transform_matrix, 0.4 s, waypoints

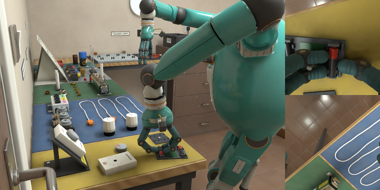R 437 43 203, 0 0 -100, 0 100 0, 126, tips 0 -75 146, 12 74 147, -12 74 147. L 258 528 9, -11 -4 -99, 92 37 -12, 11, tips 0 15 129, 12 -13 130, -12 -13 130. Camera 125 1182 399, 27 -91 -30, -96 -28 1
right matrix: -1.000 0.000 0.000 0.437 0.000 1.000 0.001 0.043 0.000 0.001 -1.000 0.203; gripper: 0.126; thumb: 0.000 -0.075 0.146; index: 0.012 0.074 0.147; middle: -0.012 0.074 0.147
left matrix: -0.373 0.921 -0.113 0.258 0.928 0.371 -0.044 0.528 0.001 -0.121 -0.993 0.009; gripper: 0.011; thumb: 0.000 0.015 0.129; index: 0.012 -0.013 0.130; middle: -0.012 -0.013 0.130

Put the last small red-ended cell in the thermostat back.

left matrix: -0.373 0.927 -0.044 0.262 0.928 0.372 -0.021 0.530 -0.003 -0.048 -0.999 0.017; gripper: 0.012; index: 0.012 -0.014 0.130; middle: -0.012 -0.014 0.130
